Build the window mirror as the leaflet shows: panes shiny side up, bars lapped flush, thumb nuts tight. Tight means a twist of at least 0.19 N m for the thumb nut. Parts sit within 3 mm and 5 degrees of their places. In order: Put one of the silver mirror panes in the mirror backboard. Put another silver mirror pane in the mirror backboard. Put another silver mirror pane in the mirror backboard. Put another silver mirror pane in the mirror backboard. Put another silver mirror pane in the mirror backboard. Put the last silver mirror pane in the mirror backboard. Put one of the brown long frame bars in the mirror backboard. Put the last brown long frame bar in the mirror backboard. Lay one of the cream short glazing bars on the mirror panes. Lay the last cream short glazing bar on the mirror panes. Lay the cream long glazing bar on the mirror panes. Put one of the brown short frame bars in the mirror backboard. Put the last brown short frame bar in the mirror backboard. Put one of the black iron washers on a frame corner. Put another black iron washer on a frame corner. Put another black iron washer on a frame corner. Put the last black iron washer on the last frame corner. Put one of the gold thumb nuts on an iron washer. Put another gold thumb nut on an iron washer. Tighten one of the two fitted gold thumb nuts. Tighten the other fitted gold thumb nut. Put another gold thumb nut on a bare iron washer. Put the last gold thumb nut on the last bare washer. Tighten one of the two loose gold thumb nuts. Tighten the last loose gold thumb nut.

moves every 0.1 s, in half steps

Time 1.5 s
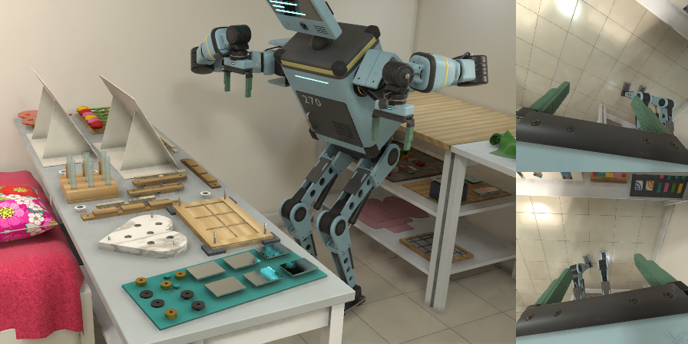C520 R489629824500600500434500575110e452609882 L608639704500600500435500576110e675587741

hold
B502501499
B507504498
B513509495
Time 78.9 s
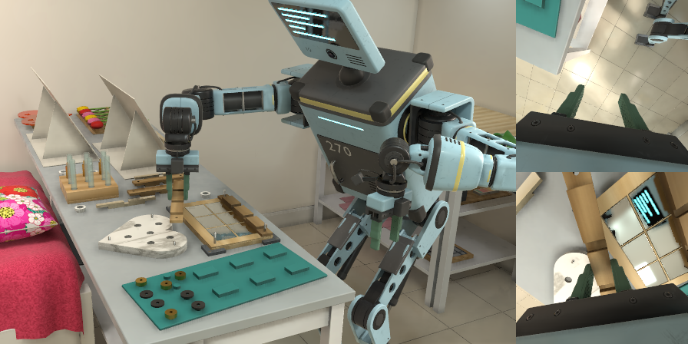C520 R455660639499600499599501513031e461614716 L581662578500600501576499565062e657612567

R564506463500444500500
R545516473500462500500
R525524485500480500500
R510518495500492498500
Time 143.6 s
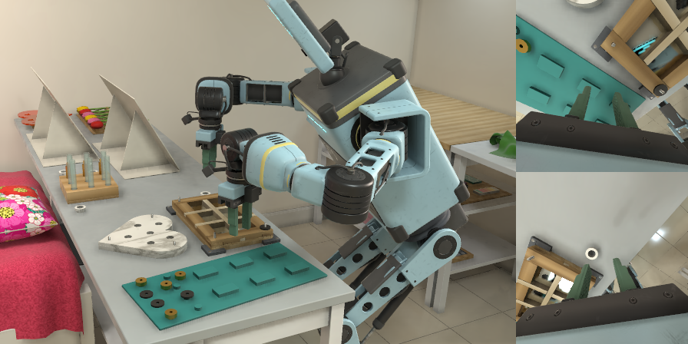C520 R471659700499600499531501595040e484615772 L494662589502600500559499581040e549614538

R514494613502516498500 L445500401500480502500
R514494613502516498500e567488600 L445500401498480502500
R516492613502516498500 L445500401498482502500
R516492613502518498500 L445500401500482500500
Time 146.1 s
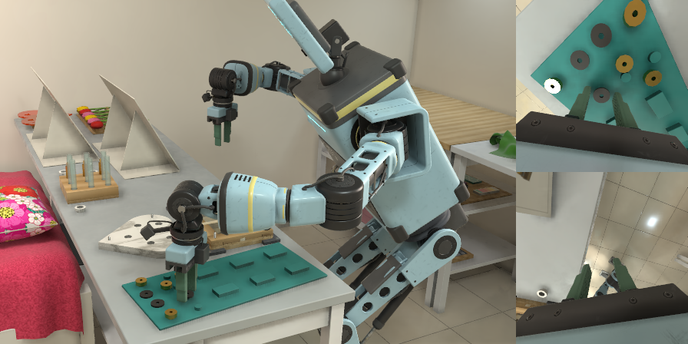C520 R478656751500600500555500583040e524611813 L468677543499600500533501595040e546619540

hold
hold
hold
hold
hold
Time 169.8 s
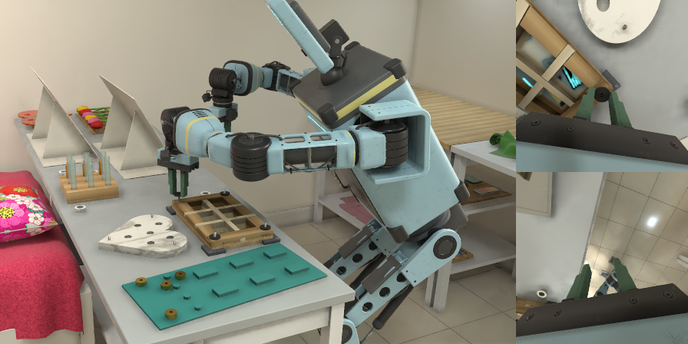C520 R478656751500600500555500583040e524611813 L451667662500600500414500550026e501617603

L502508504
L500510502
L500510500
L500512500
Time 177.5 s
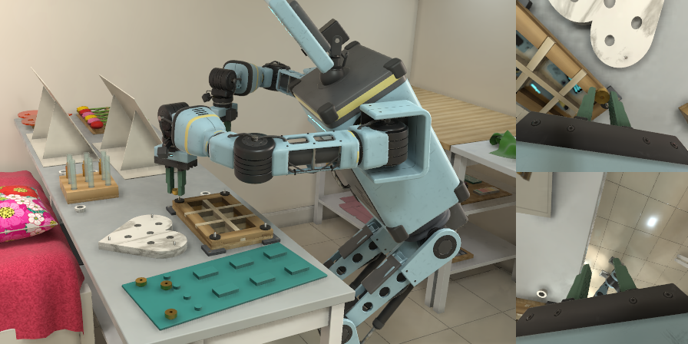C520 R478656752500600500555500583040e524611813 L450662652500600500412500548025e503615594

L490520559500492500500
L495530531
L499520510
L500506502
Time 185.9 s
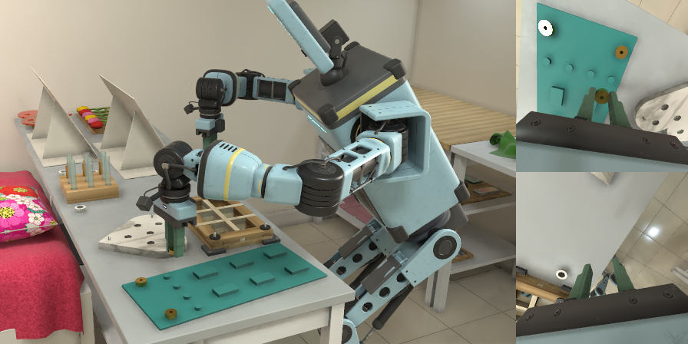C520 R468658720501600501533499594036e498615794 L461661564499600499439501579024e535614546

R468508389498476500500e430504407 L550494609502458500500
R468508389498474500500 L552500613502458498500
R468508389498476502500 L550502613502458500500
R468508391500476502500 L548504608502462500500
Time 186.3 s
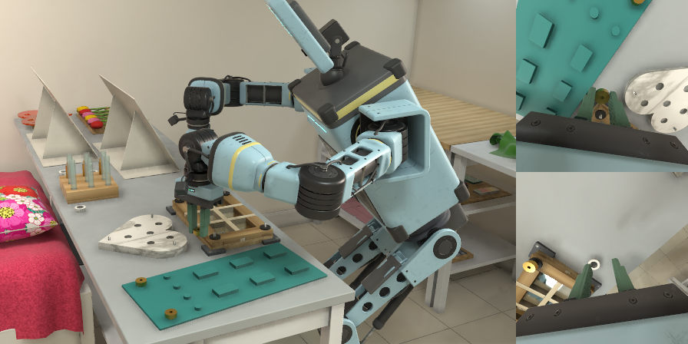C520 R461660695501600500515500599036e483617772 L473661588499600499417500556024e536616545

R468508391500476502500 L544506596502466500500
R467508393498476502500 L531520565502476500500e489508509
R469508397498476500500 L516532537502486500500
R473506412500480500500 L506524515
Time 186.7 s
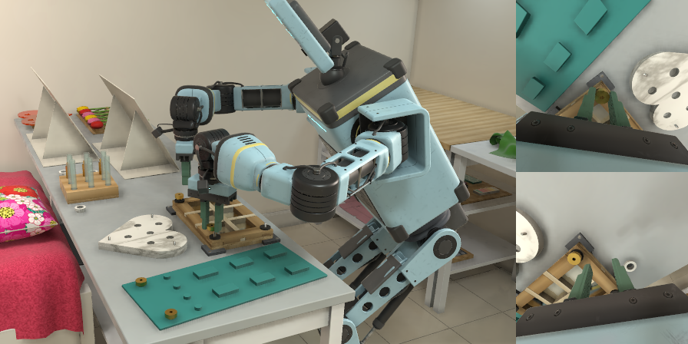C520 R454661672501600501497499600036e477617748 L478666601500600499409500542024e534618547

R479506430500484502500
R485502451498488502500
R489502469498492500500
R492502485
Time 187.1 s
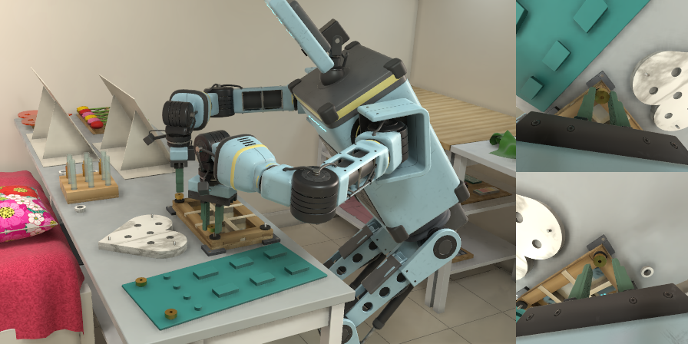C520 R451662663501600501489499599036e476616735 L478666601500600500409500542024e534618547

R497500494
hold
hold
hold
L502500504
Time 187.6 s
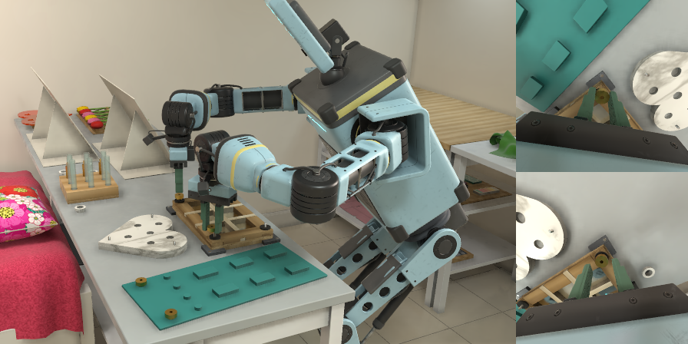C520 R451662662500600500489500599036e476616735 L478666601500600500409500542024e534619547

L505502508
L505502512
L503500512
L503500510
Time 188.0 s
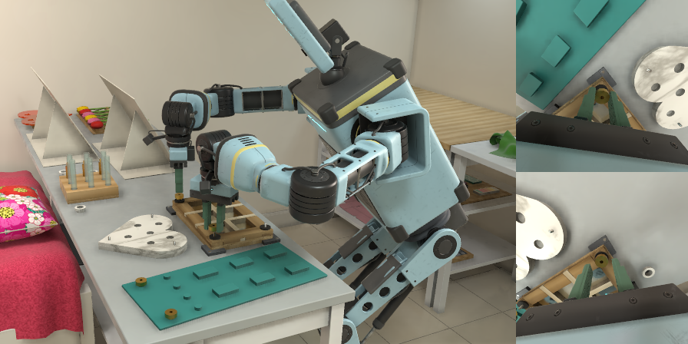C520 R451662662500600500489500599036e476616735 L479666603500600500409500542024e533619548

L505502510500498498500
L505504508
L503506506
L500508502
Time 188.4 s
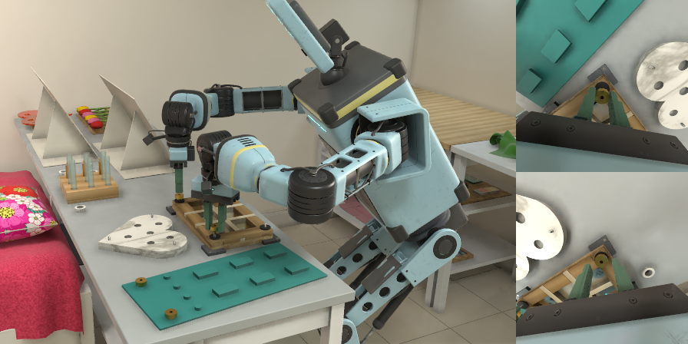C520 R451662662500600500489500599036e476616735 L480667605501600499409501542024e532619549

L500510500
L500510500
L500510500
L500512500
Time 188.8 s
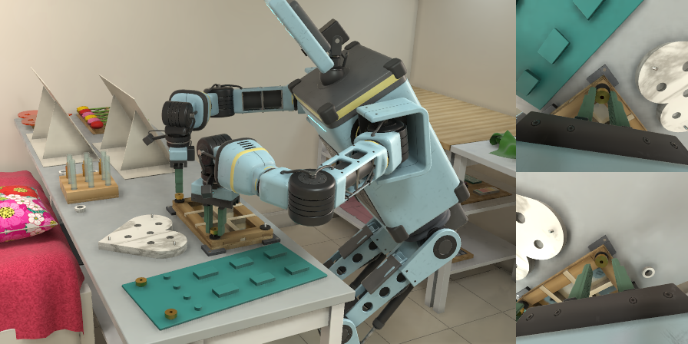C520 R451662662500600500489500599036e476616735 L480669605501600499409501541023e533620549

L500510500
L500506500
L500500500
hold
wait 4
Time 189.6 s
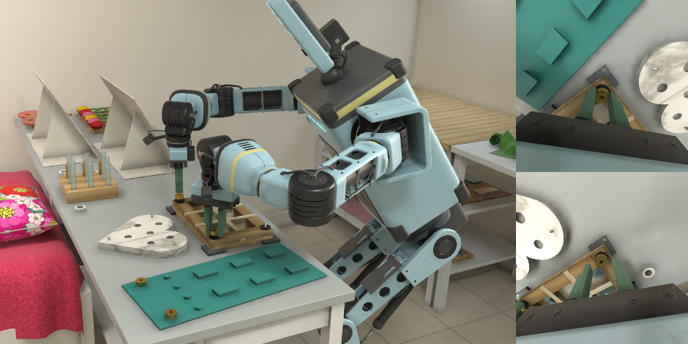C520 R451662662500600500489500599036e476616735 L480670605500600499409501541023e533621549

R500514500
R500528498500500502500
R500532500
R500528500
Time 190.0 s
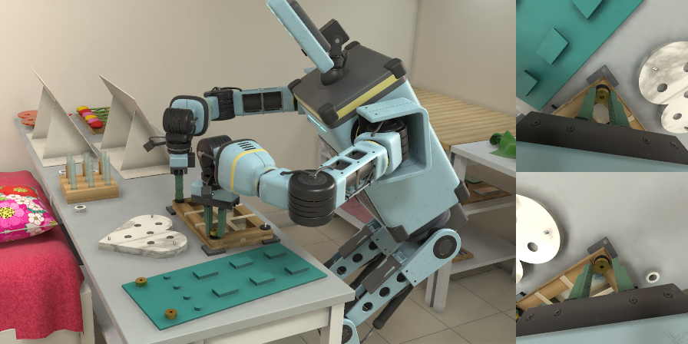C520 R451667662500600500489500599036e476619735 L480670605500600499409501542023e533621549

R500516500
hold
hold
hold
R500500500500544500483 L500500500500544500505
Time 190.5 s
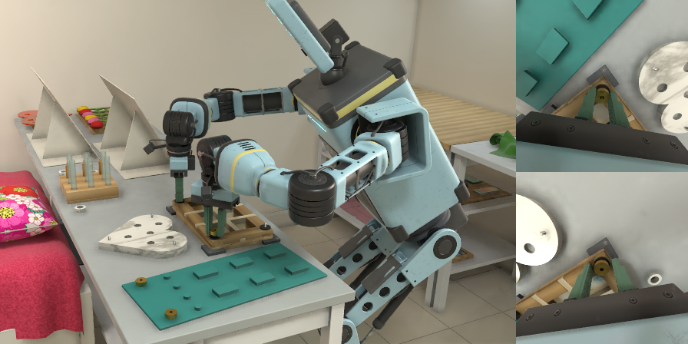C520 R451668662499600500489500599036e476620735 L480670605500600499409501541023e533621549

R500500500498588500500 L500500500500590500500
R500500500498604500500 L500500500500604500500
R500500500500604500500 L500500500500604498500e498492500
R500500500500604500500 L500500500500604498500
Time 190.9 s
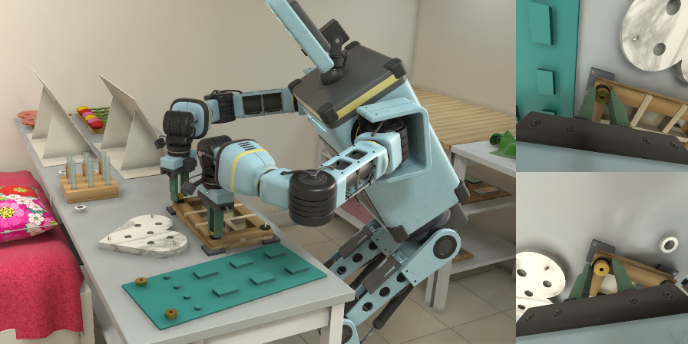C520 R451668662499600500550501587036e476621735 L480670604500600499451501587023e533620549

R498500500500604500500 L500500502500604500500
R498500500500604500500 L500500502500604500500e498490500
R500500500498606500500 L500500502500604498500
R500500500498606500500 L500500502500606498500
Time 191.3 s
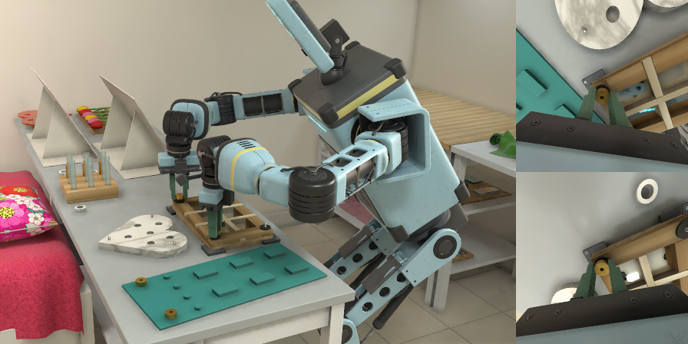C520 R451668662499600499599501514023e477623735 L480670604501600499538500593023e533619548

R500500500500604500495 L500500502500606500500
R500500500500604500500 L500500502500604500500
R500500500500604500500 L500500502500604500500e498490500
R500500500500604500500 L500500502500606500500
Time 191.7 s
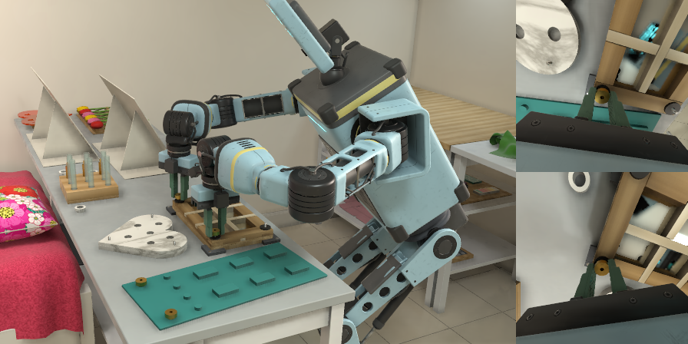C520 R451668662499600500579501439023e477625734 L480670604500600499593500537023e533618548

R500500500498606500500 L500498502500606498500
R500500500498606500500 L500498502500604498500
R500500500500604500500 L500498502500604500500
R500500500500604500500e500500498 L500498502502604500500e500492500
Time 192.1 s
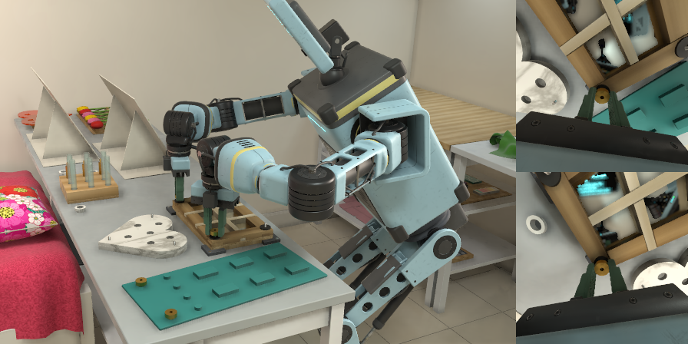C520 R451668662499600500511500401023e478628734 L480670604500600499591499459023e533618548

R500500500498604500500e498490502 L500498502500606498500
R500500500498604500500 L500498502500606498500
R500500500498604500500 L500498502500604500500
R500500500498604500500e500502502 L502498502500604500500
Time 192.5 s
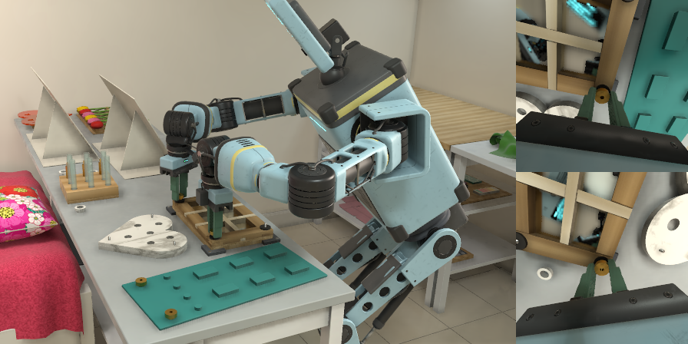C520 R451668662499600500437499422023e478628734 L480670604500600499534499406023e532617548

R500500500498606500500e496488502 L502498502500604498500
R500500500500606500500 L500498502500604498500
R500500500500598500500 L500498502500598500500
R500500500498560500500 L500498500502562500500e502494498
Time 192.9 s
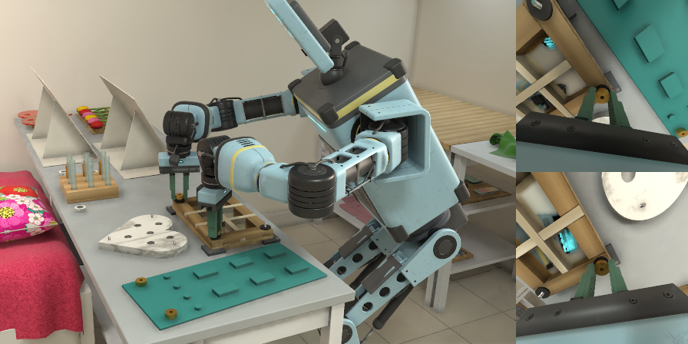C520 R451669662499600501401499490023e478628733 L480670605500600499458499409023e532616548

hold
R500500500500502500500 L500498500500502500500
hold
R500500500500494500514 L500498500500492500514
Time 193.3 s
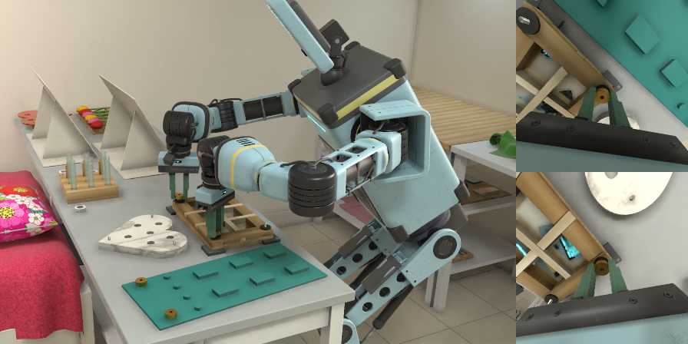C520 R451669662499600500400499498023e478628733 L480670605500600499450500413023e532616548

R500500500500456500512 L500498500500456500512
R500500500500414500500 L500500500500416500500
R500500500500398500500 L500502500500398500500e500502500
R500500500500396500500 L500500500500394500500
